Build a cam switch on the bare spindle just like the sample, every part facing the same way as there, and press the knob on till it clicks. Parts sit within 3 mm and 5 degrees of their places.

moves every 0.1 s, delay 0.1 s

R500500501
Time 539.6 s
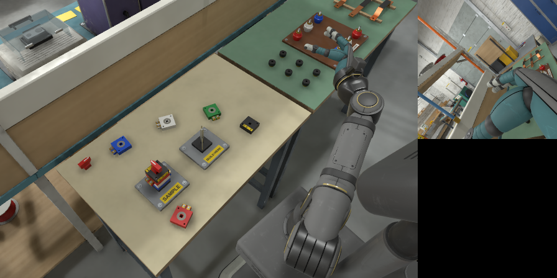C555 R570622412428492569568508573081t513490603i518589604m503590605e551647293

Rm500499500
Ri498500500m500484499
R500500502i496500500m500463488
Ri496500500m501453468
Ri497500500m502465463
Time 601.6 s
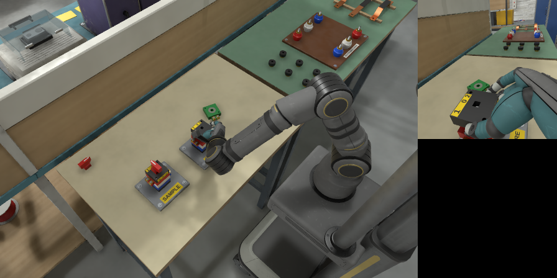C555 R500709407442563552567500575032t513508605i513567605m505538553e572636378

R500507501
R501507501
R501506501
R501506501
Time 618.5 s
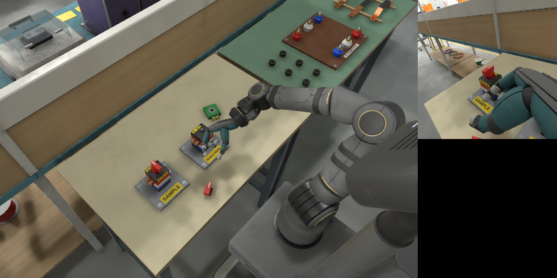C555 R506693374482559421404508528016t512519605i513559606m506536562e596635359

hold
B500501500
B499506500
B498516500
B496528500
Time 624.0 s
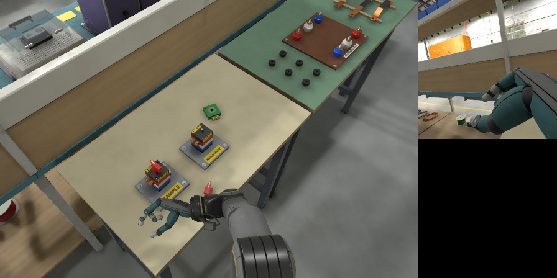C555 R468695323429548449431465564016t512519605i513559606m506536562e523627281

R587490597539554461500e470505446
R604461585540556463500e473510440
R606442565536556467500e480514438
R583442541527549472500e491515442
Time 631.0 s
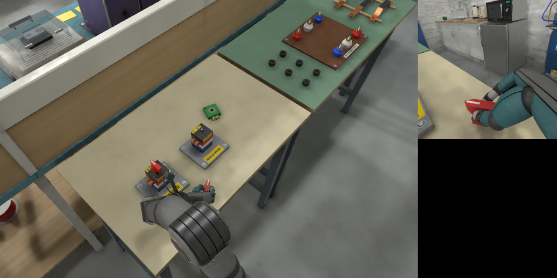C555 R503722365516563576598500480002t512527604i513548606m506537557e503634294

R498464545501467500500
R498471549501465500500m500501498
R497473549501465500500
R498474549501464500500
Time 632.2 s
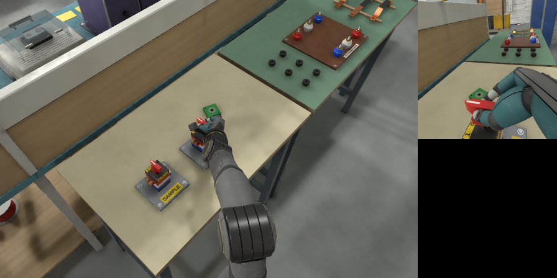C555 R499700407443563553568500573003t513528604i513548606m506538553e519631296

hold
hold
R500501500
R500503501499502500500
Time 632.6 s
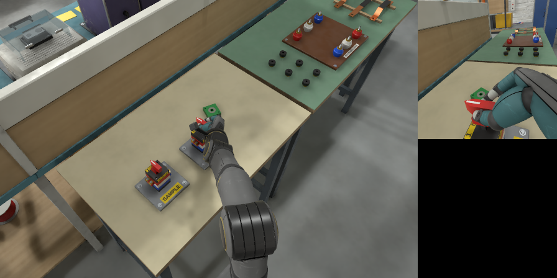C555 R499700407443562553568500574003t513528604i513548606m506538553e520631296

R500505501498504500500
R499506502497506500500
R498507501497506500500
R498507501497505500500
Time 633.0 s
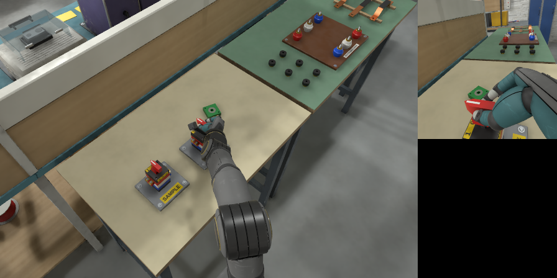C555 R499702408445564554571502570003t513528604i513548606m506538553e517632297

R499506501
R500506501
R500506501
R500507500
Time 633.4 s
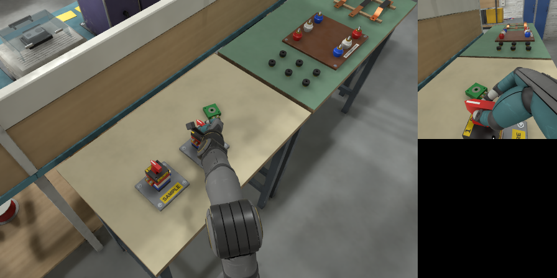C555 R499704408447565555573503568003t513528604i513548606m506538553e514632298

R500506500
R500505500
hold
hold
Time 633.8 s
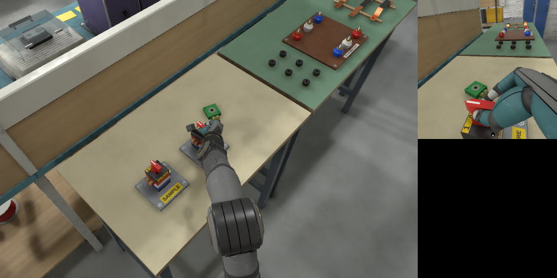C555 R499706408447565555573503568003t513528604i513548606m506538553e514633299

hold
R500503500500498500500
R500505501500497500500
R500508501500497500500
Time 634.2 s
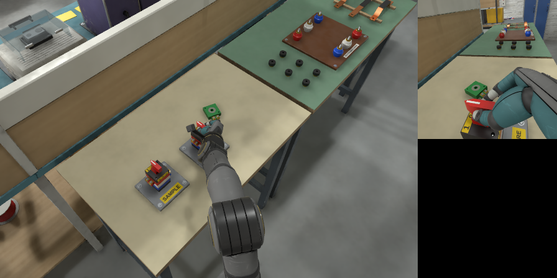C555 R499706408446564554572502569003t513527604i513548606m506538553e516633299

R499511501
R499512500
R498514500
Ri503486494
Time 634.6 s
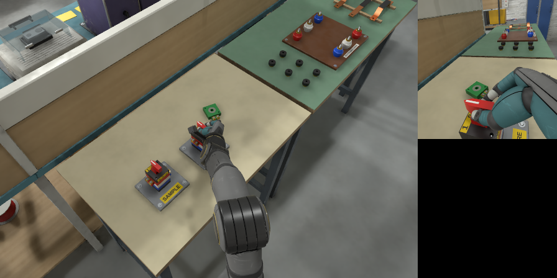C555 R499707408445563555572501570003t515526605i514547606m506538553e517633300

R498513500
R497509501
R497503501
R497500501
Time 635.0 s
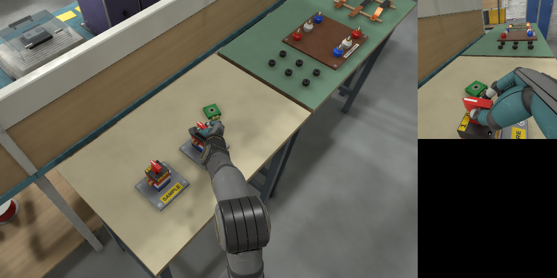C555 R500707407445564554572502570003t517526605i518546606m506538553e517633301

R497498501
R497498501
hold
hold
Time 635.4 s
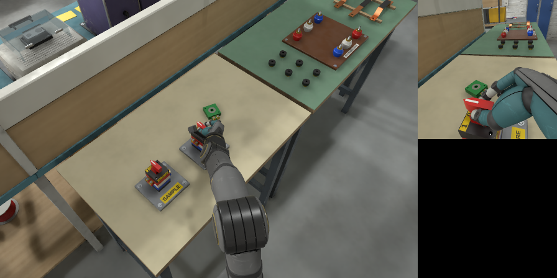C555 R499707408445564553572503570003t515527604i518547606m506538553e516633300

hold
R498500501t500507498i499492497
Rt501500500i500499500
R498501501t500499500i500501500
Rt500499500i501501500
Rt500498500i501502500
R499499500t500497500i500502500
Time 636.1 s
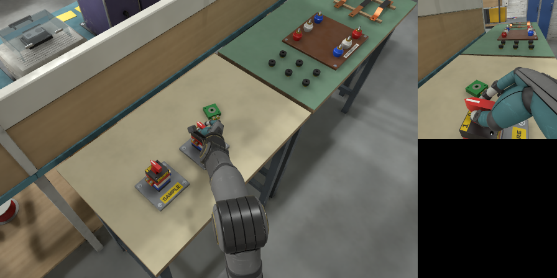C555 R499707408445564553571503570006t515525605i518550606m506538553e516633300

R501496499t499492500i499511499m500499503
R505490496t499487500i498515499m500499506
R513477489t499484500i497518500m500499506
R520466482t499483500i497517500m500500505
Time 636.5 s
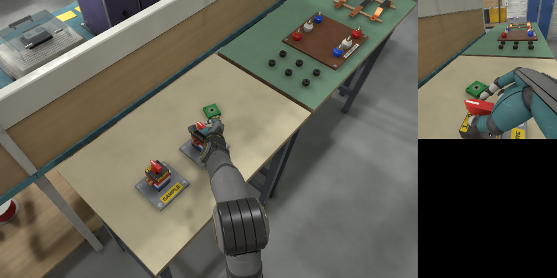C555 R500704406445565553571503570025t514513605i516564606m506536558e517632297

R519468482t499490500i497511500m499500504
R514479487
R509489493
R508491495m500500501
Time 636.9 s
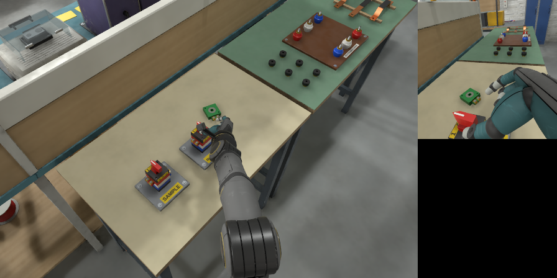C555 R506695401445564553571503570040t513503605i513575606m505536562e519629289

R508491495
R508491494
R507491494
R507491494e500498490
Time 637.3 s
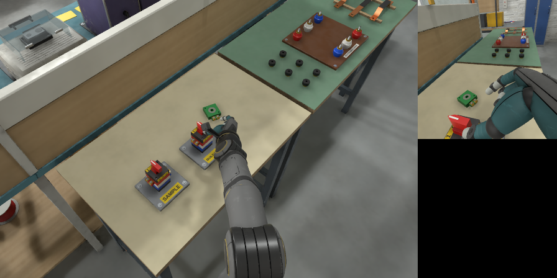C555 R508692399445564553571503570041t513503605i513575606m505536562e521628285

R507490495500500500500e500498490
R506488495e508498489
R508489494e523499490
R509491493
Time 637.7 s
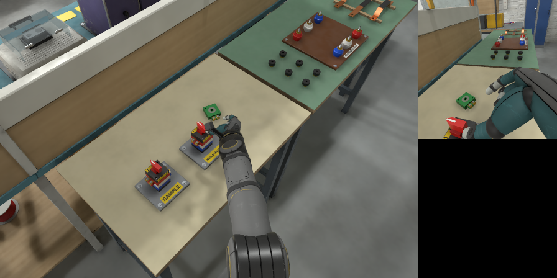C555 R510689397445564554571502570041t513503605i513575606m505536562e522627282

R505496494
hold
hold
hold
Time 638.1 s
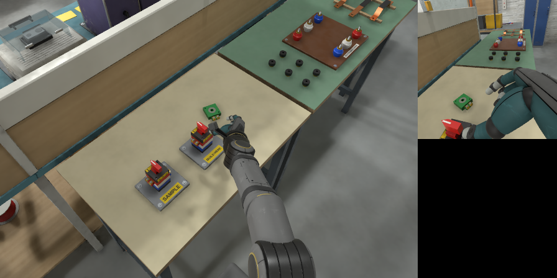C555 R513687395445564553571503570041t513503605i513575606m505536562e530627279

hold
hold
hold
hold
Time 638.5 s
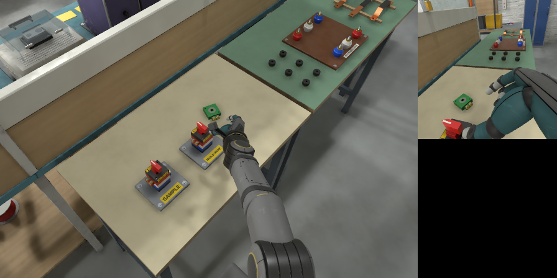C555 R512687395445564553571503570041t513503605i513575606m505536562e530627279

hold
hold
hold
hold
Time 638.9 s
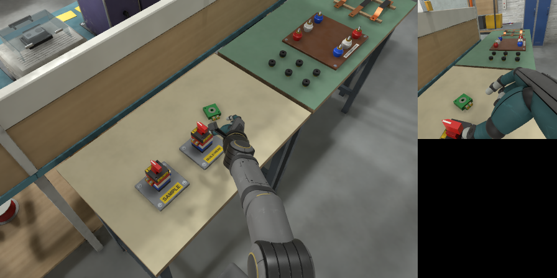C555 R512687395445564553571503570041t513503605i513575606m505536562e530627279

done
